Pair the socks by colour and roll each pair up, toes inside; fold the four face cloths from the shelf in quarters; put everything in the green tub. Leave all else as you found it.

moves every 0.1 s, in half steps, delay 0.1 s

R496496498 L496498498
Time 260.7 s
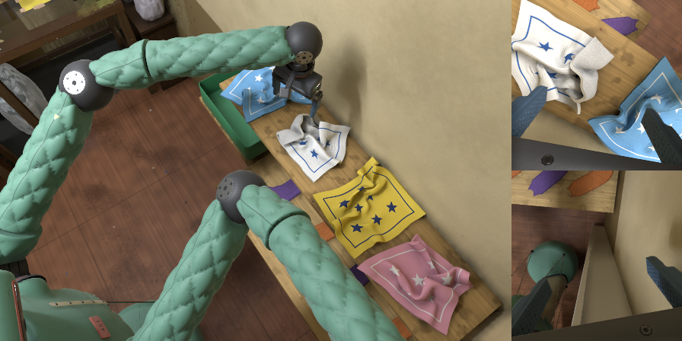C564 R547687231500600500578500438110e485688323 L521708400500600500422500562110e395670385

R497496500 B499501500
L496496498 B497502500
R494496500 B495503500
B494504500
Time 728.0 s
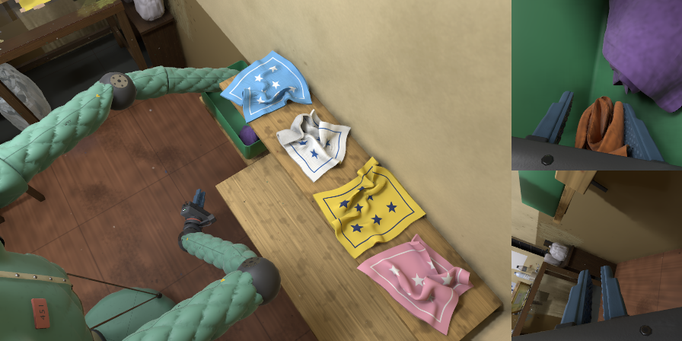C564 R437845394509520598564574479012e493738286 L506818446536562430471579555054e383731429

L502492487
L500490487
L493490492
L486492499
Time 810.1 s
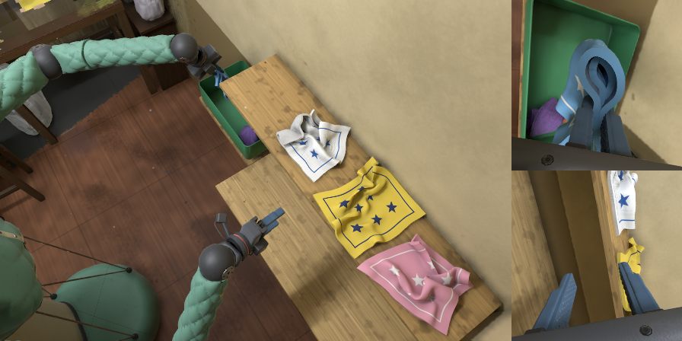C564 R510742332571531563523405521050e421807217 L461768479542587527572450548010e313740469

L511502506
L522508513500500503500
L530512516498500504500
L538516523
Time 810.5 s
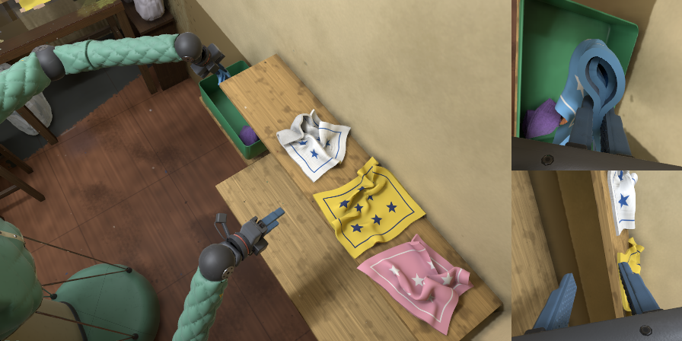C564 R510742332571531563523405521050e421807217 L465770481541587527573451548010e316740468

L540518528498500501500
L543522529497500503500
L543526529498500504500
L542528527
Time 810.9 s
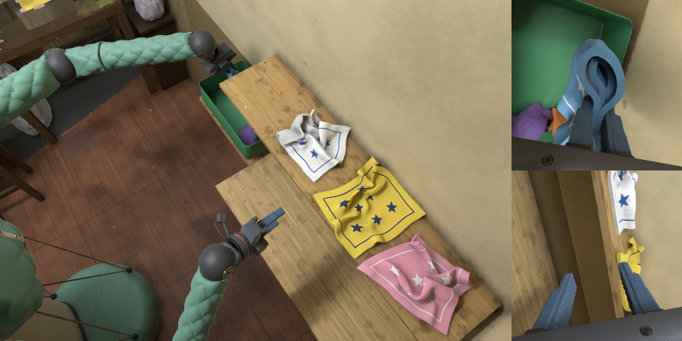C564 R510742332571531563523405521050e421807217 L475776488539589525574454549010e328741464

L537528524500500503500
L530526519
L523526514
L515530511
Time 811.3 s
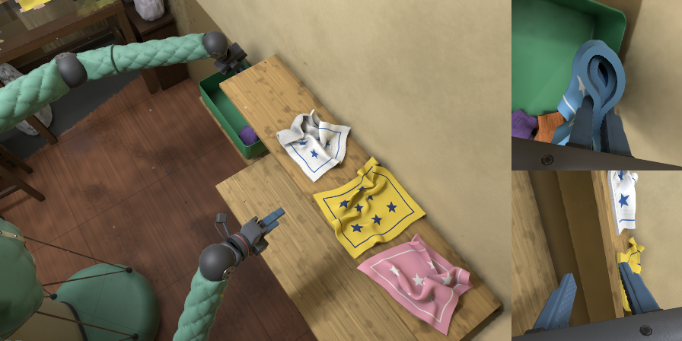C564 R510742332571531563523405521050e421807217 L482782493538589525575455549010e335741460

L509534508
L508538506
L507544505
L505546503
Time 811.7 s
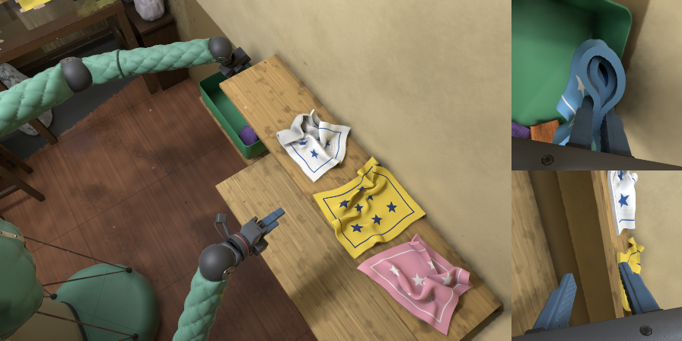C564 R510742332571531563523405521050e421807216 L485790495538589525575455549010e338744458

L504546502e530512480
L501538502
L500530500498500501500
L496524498
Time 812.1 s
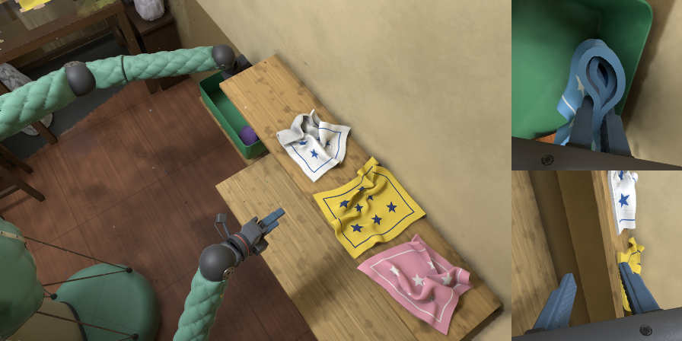C564 R510742332571531563523405521050e421808217 L486800495538589525575455549010e340747456

L490520495
L484516490498500501500
L481514487498500504500
L480514486497500505500
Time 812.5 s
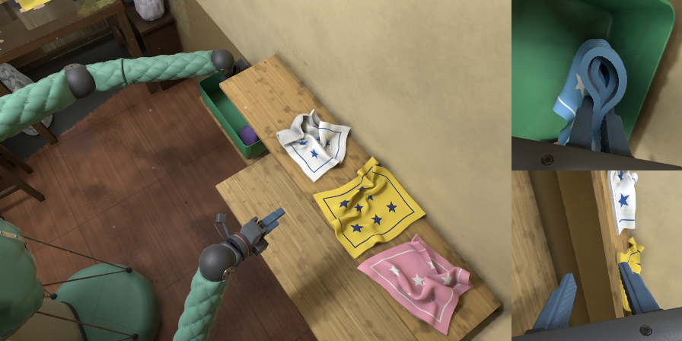C564 R510742332571531563523405521050e421808217 L484805494537590524575456549010e339749455

L480514486497500505500
L480516489497500505500
L478518487495500507500
L477520486495500507500
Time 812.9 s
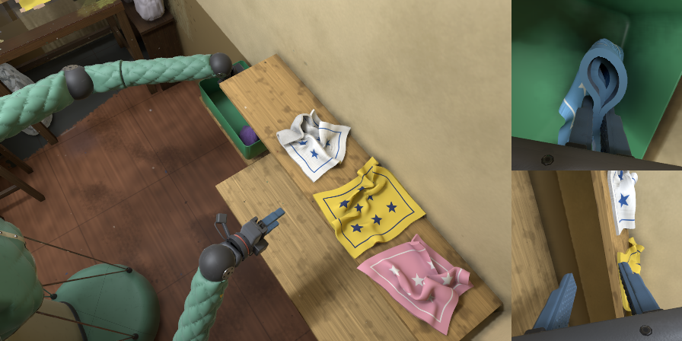C564 R510742332571531563523405521050e421808217 L480808492534591523576459550010e337751456

L477522486494500508500
L477522486494500508500
L477520483494500508500
L478520484494500508500
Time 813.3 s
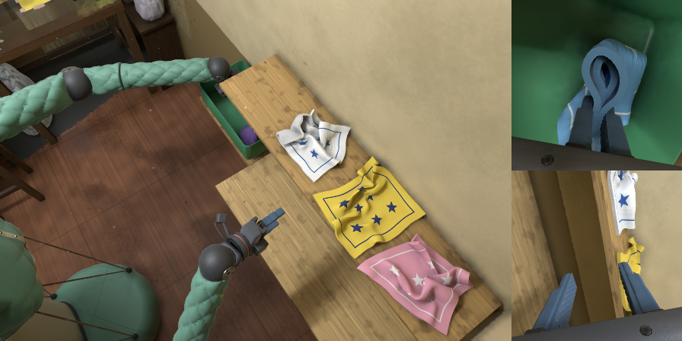C564 R510742332571531563523405521050e421808217 L476814489529594519578465552010e335753456

L478518487495500510500
L480516489495500510500
L482514489495500507500
L488510492497500505500
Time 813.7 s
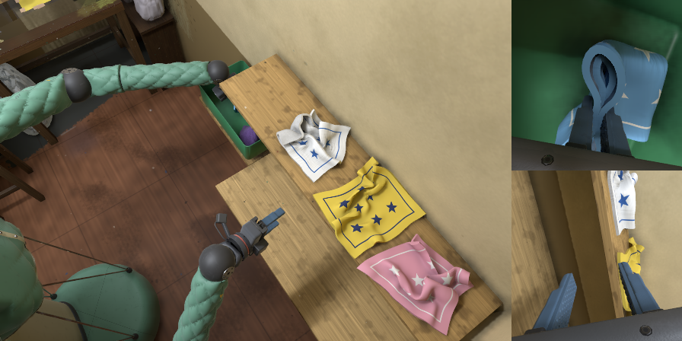C564 R510742332571531563523405521050e421808217 L472818486524596516580471553010e333755455

L492504494
L495500497
L496498498498500501500
hold
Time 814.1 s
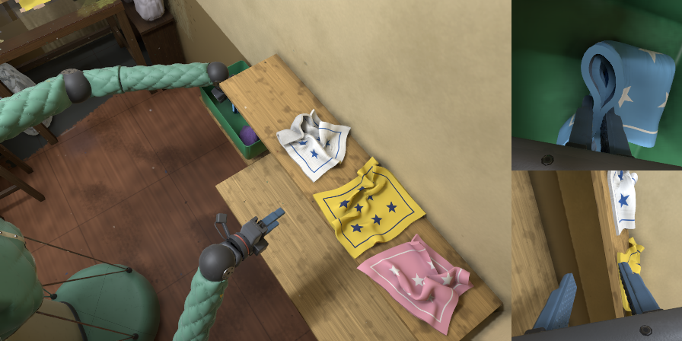C564 R510742332571531563523405521050e421808217 L471820485523596515580473553010e333755455

hold
L497498497498500501510
L497496497500500500500
hold
L497496500498500501510
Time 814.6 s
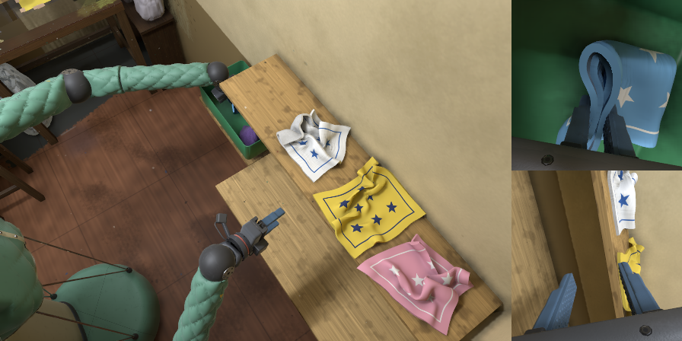C564 R510742332571531563523405521050e421808217 L471819485522596515580473553020e333755455

L497496500
L497494500498500501510
L497494497
L497494497500500500504
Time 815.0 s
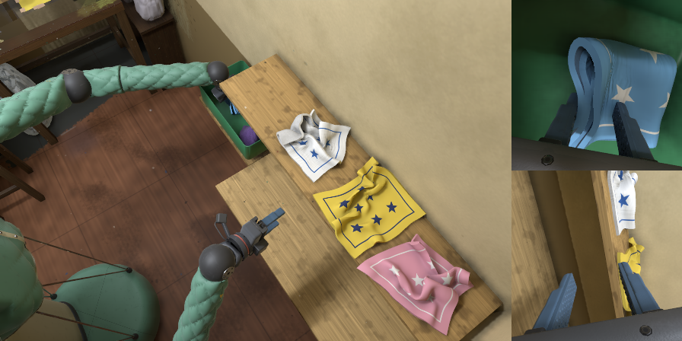C564 R510742332571531563523405521050e421808217 L470819485522597514581474553040e333755455

L496492498
L496490498500500500503
L496486498
L496482498500500500504
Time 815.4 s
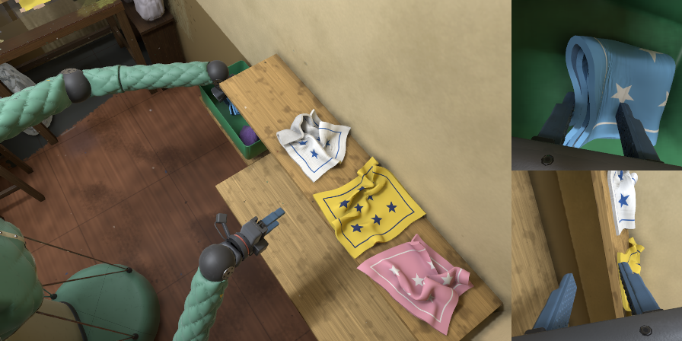C564 R510742332571531563523405521050e421808217 L470818485522597514581474553047e333755456

L496478498
L497476497500500500504
L496474498
L496474498e514488498
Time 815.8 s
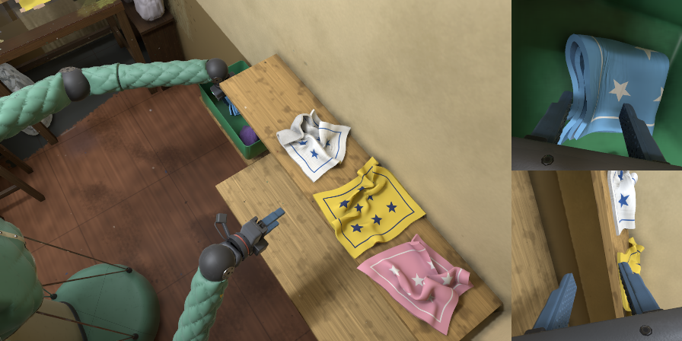C564 R510742332571531563523405521050e421808217 L470815485521597514581474553055e332754456

L493476498
L493474495
L491476492
L489474491500500500504
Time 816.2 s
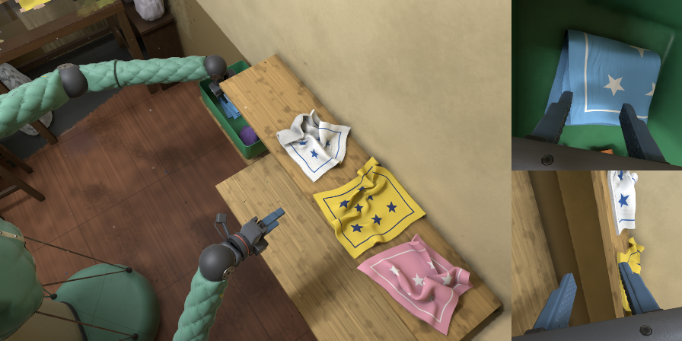C564 R510742332571531563523405521050e421807217 L469810484521597514581474553055e331751458

L488472492
L488470492500500500505
L486468493
L488468492
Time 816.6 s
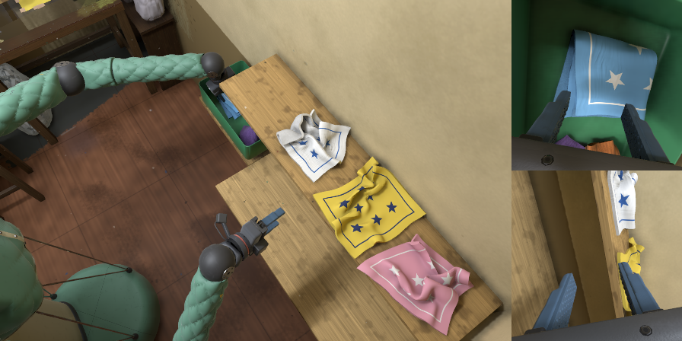C564 R510742332571531563523405521050e421807217 L467804483521597514581474553060e328750460

L488464492
L491460492502500499500
L489454494502500496500
L489450494503500495500
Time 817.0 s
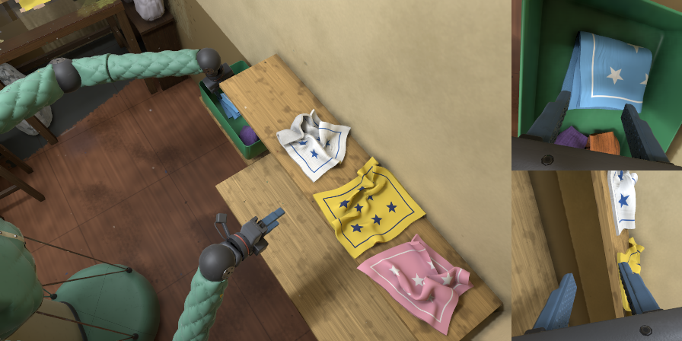C564 R510742332571531563523405521050e421807217 L465798481522597514581474553060e326748462

L490448495503500495500
L493446492503500495500
L492450494503500495500
L493458495503500495500e502484506
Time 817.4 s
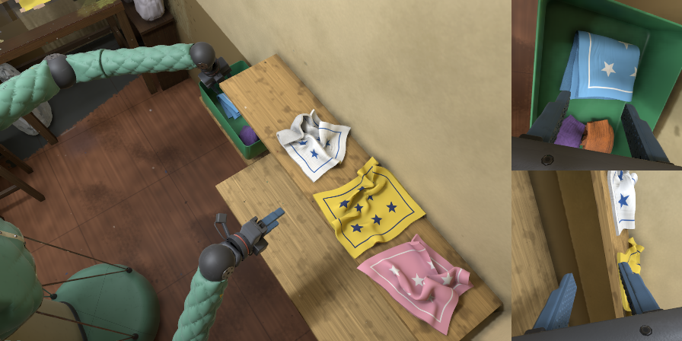C564 R510742332571531563523405521050e421807217 L463787480526595517579469552060e322745464

L495468497e507488502
L496478498502500499500
L497490497
hold
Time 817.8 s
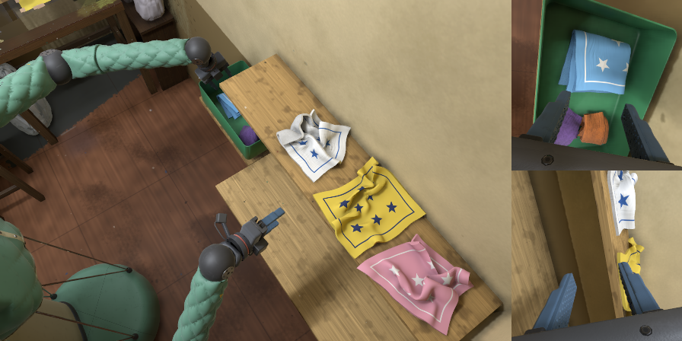C564 R510742332571531563523405521050e421807217 L462781480528594519579466552060e321743466

L499496498
hold
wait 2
L497498497499498498496
L497500497497494500491
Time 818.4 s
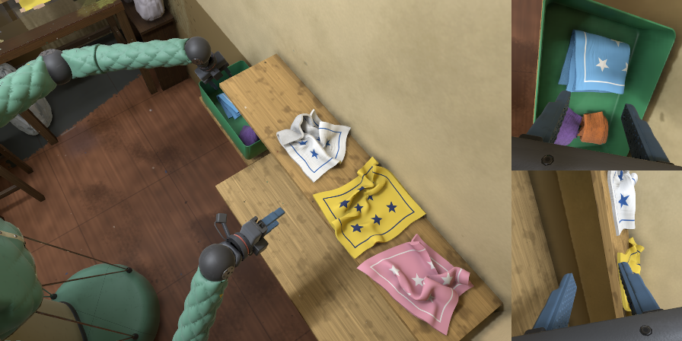C564 R510742332571531563523405521050e421807217 L462781480528594518578466552060e320743466

L499504496496490501500
L502506496496486501496
L500508494493482501500
L499510493490480501495
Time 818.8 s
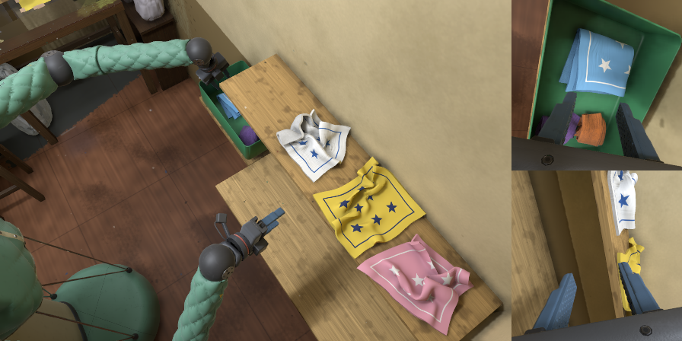C564 R510742332571531563523405521050e421807217 L463783479526595518574469559047e322744465

L499512493489476502500
L501514492489472502496
L501516492490470504500
L501518492488468505495
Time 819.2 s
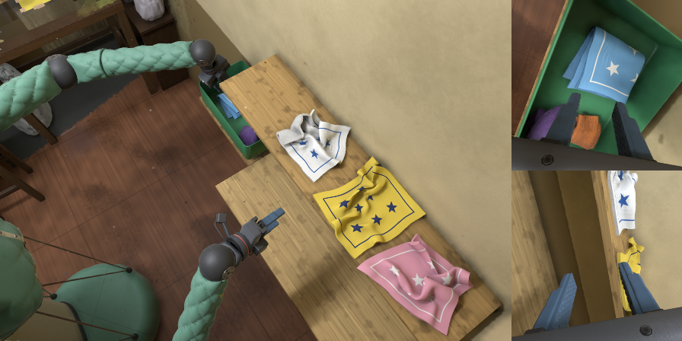C564 R510742332571531563523405521050e421807217 L463787478521597514560476576038e325747462

L501518492488468505500
L499518493488468505496
L499518493490466504500
L501520492490464504495
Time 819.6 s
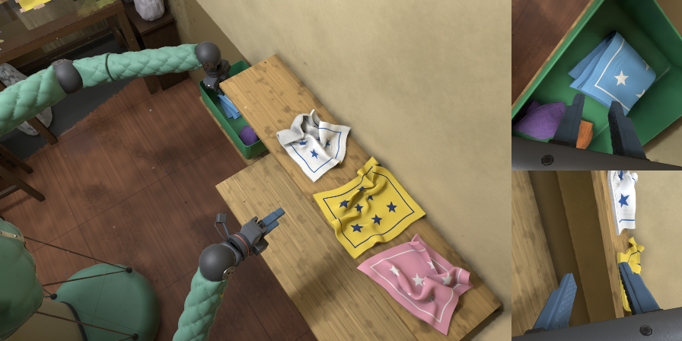C564 R510742332571531563523405521050e421807217 L463791477515598510543484589029e328749460

L501520492491466505500
L501518492491468505496
L499516493491470505500e531504484
L499516496492472507500
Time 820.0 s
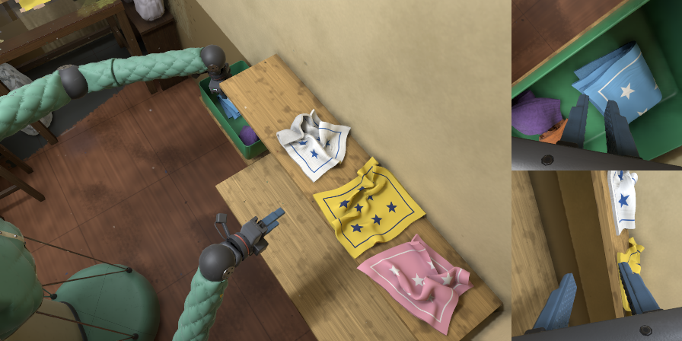C564 R510742332571531563523405521050e421807217 L464796475510599506520492598020e332752457

L499514496494474505500
L500516494494474505495
L500518494492472507500
L500520494494470508500
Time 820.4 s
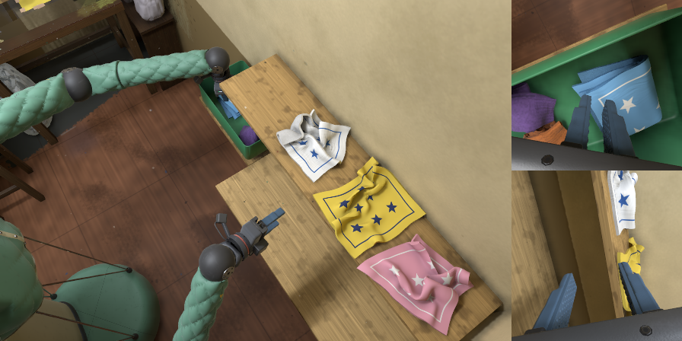C564 R510742332571531563523405521050e421807217 L464800474505600503501497600015e335753455

L499522496494468508500
L499522496495470507495
L499522496497470508500
L499522496495470510500
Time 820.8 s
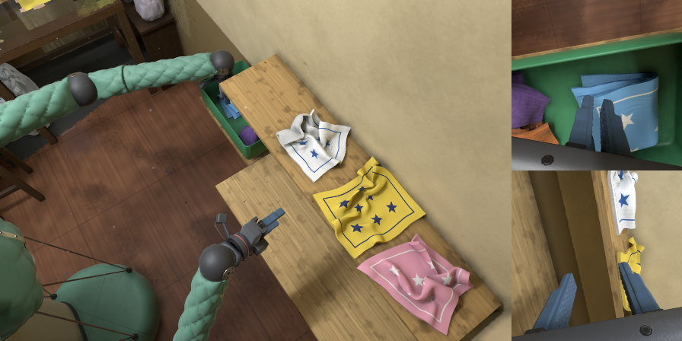C564 R510742332571531563523405521050e421807217 L464806474498600498476501597010e340756451

L499522496495470510500
L500520497497472508500
L499518496498474507500
L499516496498478507496
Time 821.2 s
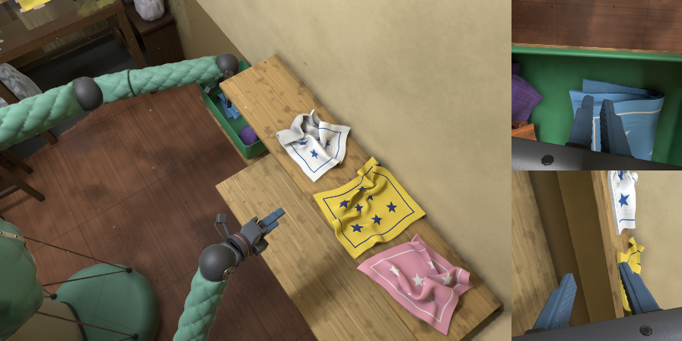C564 R510742332571531563523405521050e421807217 L465810473493600494458502591010e344757448

L499512498500482506500
L499508498500484506490
L499506498500488503500
L499504498498492501500
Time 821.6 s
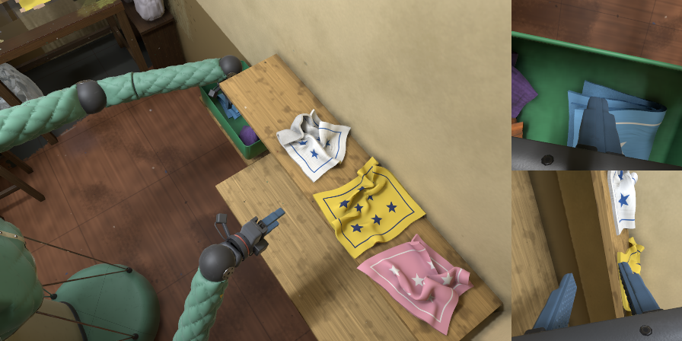C564 R510742332571531563523405521050e421807217 L465813473489599492446500584000e348758445

hold
L497496500500500500500
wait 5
L497496500
hold
hold
L497500500
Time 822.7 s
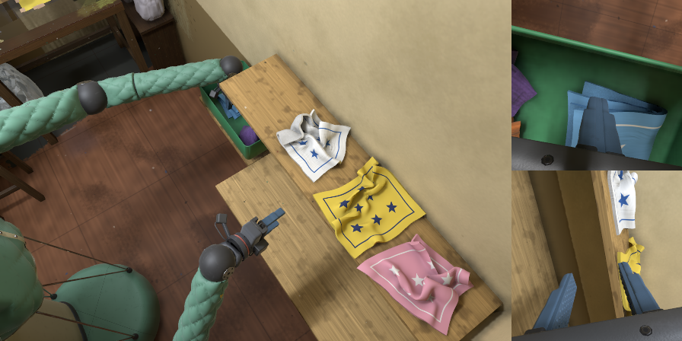C564 R510742332571531563523405521050e421807216 L465814473489599492445500583000e348758445

L499504498
L499508498
L502510499
L502514499
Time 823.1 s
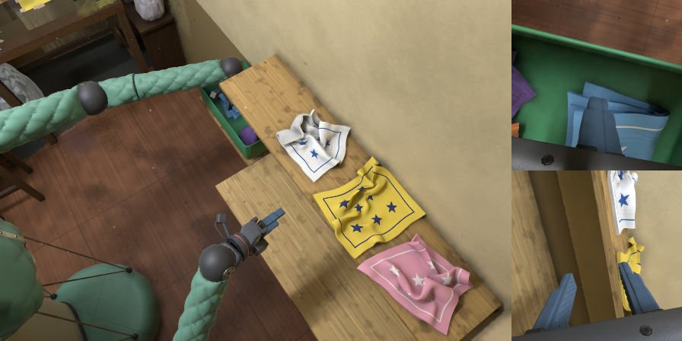C564 R510742332571531563523405521050e421807216 L465815473489599492445500583000e348758445

L502516499
L500516500
L500512500
L499510498
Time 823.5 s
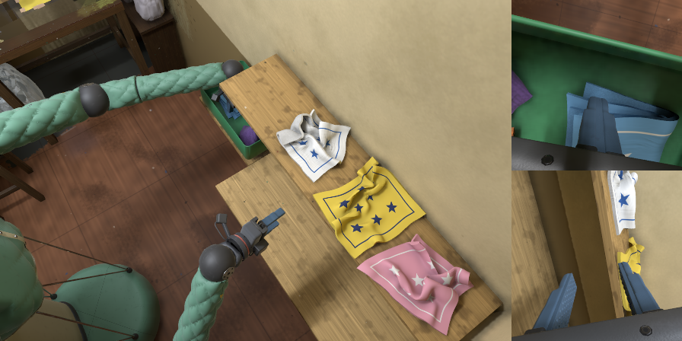C564 R510742332571531563523405521050e421807217 L466820473489599492445501583000e349759443

L497510500
L497510500
L497510500
L499508498
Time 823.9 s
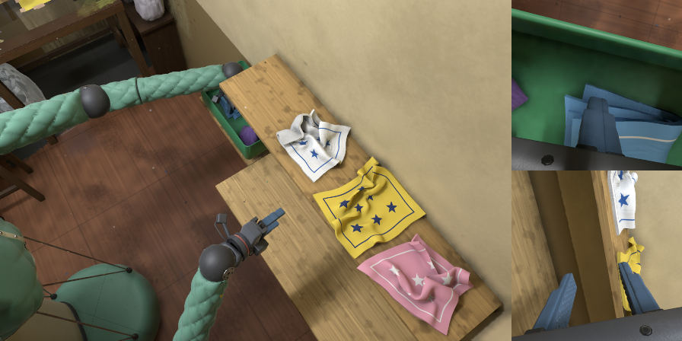C564 R510742332571531563523405521050e421807217 L466822473489599492445500583000e350760442

L497504500
hold
hold
L496498498
L493498498
